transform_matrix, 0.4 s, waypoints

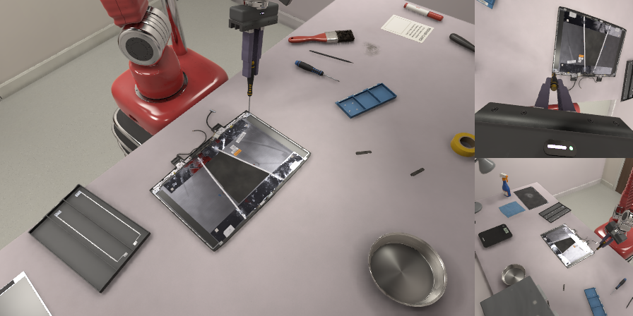R 321 108 128, 13 -30 -95, -7 -95 29, 17. Camera 797 -412 720, -43 39 -82, 74 67 -6
matrix: 0.989 -0.074 0.130 0.321 -0.032 -0.954 -0.298 0.108 0.146 0.291 -0.946 0.128; gripper: 0.017

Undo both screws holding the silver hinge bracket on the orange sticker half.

matrix: 0.989 -0.074 0.130 0.321 -0.032 -0.954 -0.299 0.108 0.146 0.291 -0.945 0.131; gripper: 0.008
